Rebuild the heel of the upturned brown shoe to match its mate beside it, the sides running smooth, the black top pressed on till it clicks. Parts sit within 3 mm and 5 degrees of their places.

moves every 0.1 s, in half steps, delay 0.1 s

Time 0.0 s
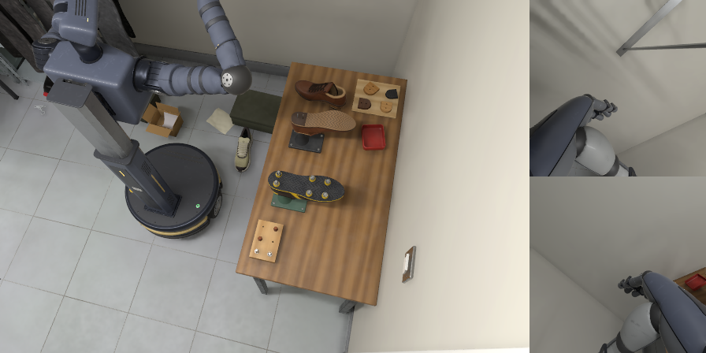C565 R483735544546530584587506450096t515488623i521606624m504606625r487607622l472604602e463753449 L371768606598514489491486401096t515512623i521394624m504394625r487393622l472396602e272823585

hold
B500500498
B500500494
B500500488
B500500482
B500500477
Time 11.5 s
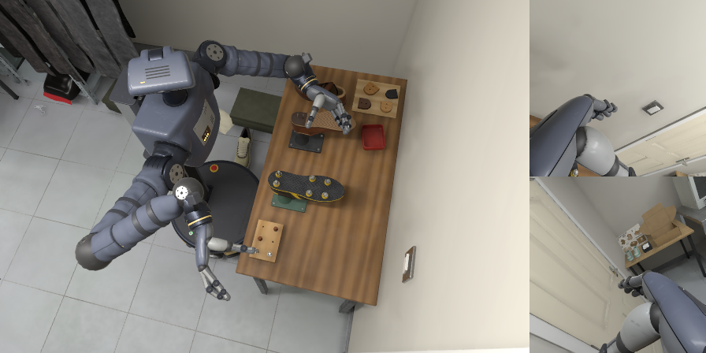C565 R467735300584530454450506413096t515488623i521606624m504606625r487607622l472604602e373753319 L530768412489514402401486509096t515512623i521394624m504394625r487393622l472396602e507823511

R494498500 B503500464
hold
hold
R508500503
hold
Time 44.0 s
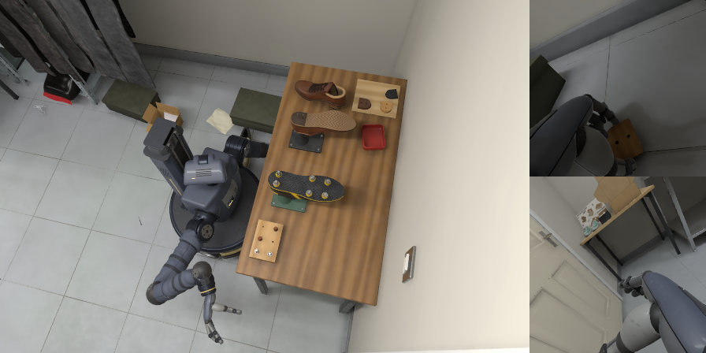C565 R442891281580530448444506417096t515488623i521606624m504606625r487607622l472604602e360931317 L551999554521598501504500400036t515490625i515421625m506456568r491460560l479460554e461999525

L501478425498548501500
L496486416498550501500
L495494415500552500500e468498518
L491502413500552500500e472496519
L488508415500550500500e476496518
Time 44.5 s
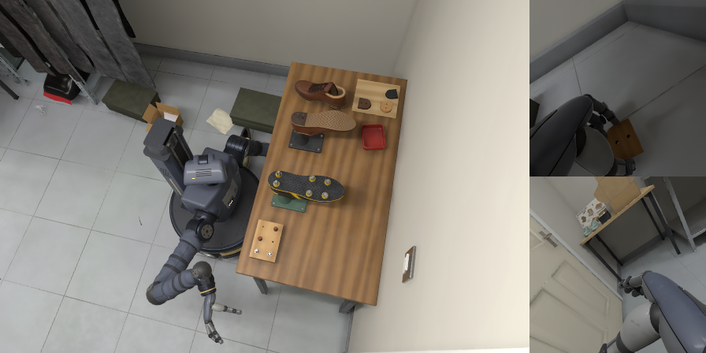C565 R442891281580530448444506417096t515488623i521606624m504606625r487607622l472604602e360931317 L551999533519598492460501408036t515490625i515421625m506455566r490459558l478459553e452999529

L483518417500550500500
L480524422497548500500
L479530439497540500500
L480532459500532500500
L483530478500518500500
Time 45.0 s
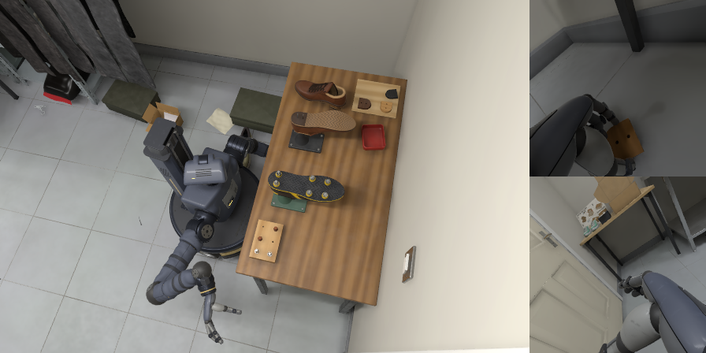C565 R442891281580530448444506417096t515488623i521606624m504606625r487607622l472604602e360931317 L546999512513598485424500435036t515490625i515421625m506455566r490459558l478459553e446999533

L487524488
L490516495
L494510500
hold
hold
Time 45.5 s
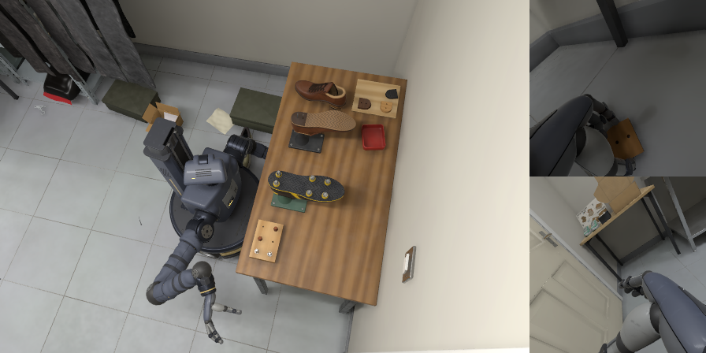C565 R442891281580529448444506417096t515488623i521606624m504606625r487607622l472604602e360931317 L543999508512598484419500441036t515490625i515421625m506455566r490459558l478459553e444999532

Lt500495500i501505500r500499500
Lt500498500i500502500r500499500
Lt500501500i500499500r500501500
Lt500503500i500498500r500501500
L499502498t500504500i500497500
Lt500506500i500497500
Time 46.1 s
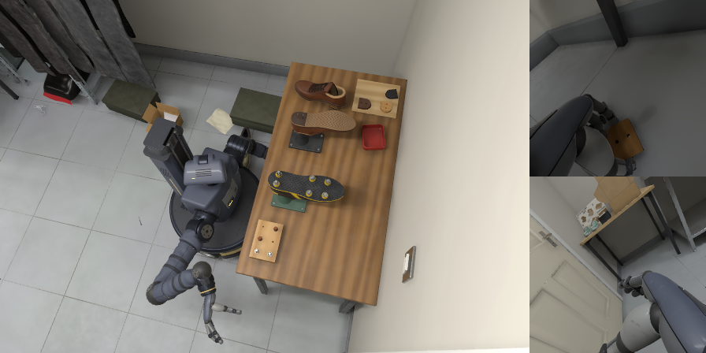C565 R442891281580529448444506417096t515488623i521606624m504606625r487607622l472604602e360931317 L543999508512598484419500441037t516490625i515419625m506455566r490459559l478459553e444999532

Lt499510500i500491500m500501504r500500502l500501502
Lt499511499i500493500m500501505r500501504l500502503
Lt499509499m500500506r500500504l500501502
L500502500t499506499m500500504r500500504l500500502
L500500500501500502500m500500503
